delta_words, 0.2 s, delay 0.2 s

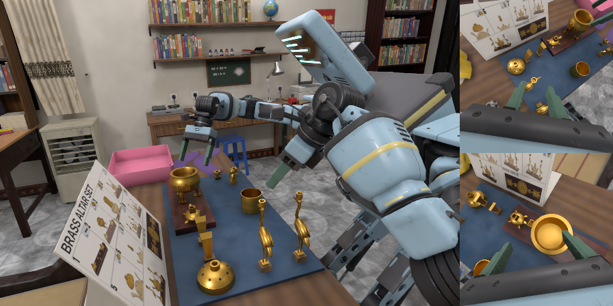R -148 347 899, -28 85 -45, -85 0 52, 100. L 90 267 554, -50 82 26, 47 0 88, 40. Base. Camera 533, -2 34 94, 100 5 0

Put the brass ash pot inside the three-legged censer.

R right 107 near 26 ccw 24 L right 0 B500500500
